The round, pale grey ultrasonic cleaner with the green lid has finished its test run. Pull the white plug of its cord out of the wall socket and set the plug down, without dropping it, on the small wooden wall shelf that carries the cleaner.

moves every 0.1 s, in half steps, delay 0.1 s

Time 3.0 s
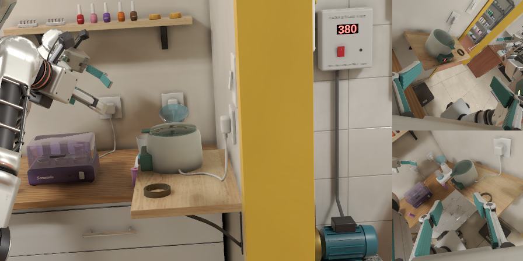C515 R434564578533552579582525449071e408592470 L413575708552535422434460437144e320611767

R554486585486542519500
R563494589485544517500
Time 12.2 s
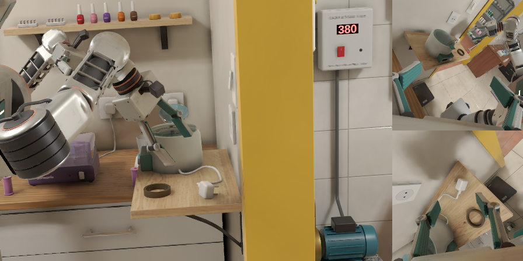C515 R480595585548584524454548425080e426564492 L413575708552535422434460437144e320611767

hold
hold
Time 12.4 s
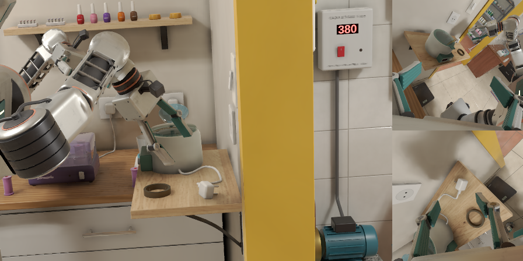C515 R480595585548584524454548426080e426564492 L413575708552535422434460437144e320611767

R500500500
hold
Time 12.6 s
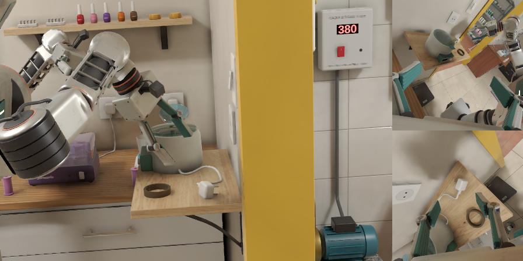C515 R480595585548584524454548426080e427564492 L413575708552535422434460437144e320611767

hold
hold
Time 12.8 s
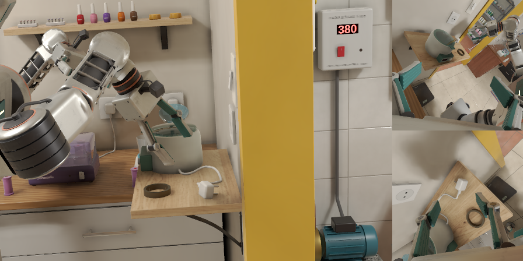C515 R480595585548584524454548426080e426564492 L413575708552535422434460437144e320611767

hold
hold
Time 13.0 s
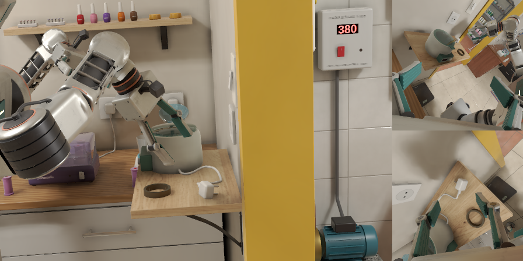C515 R480595585548584524454548426080e426564492 L413575708552535422434460437144e320611767

done
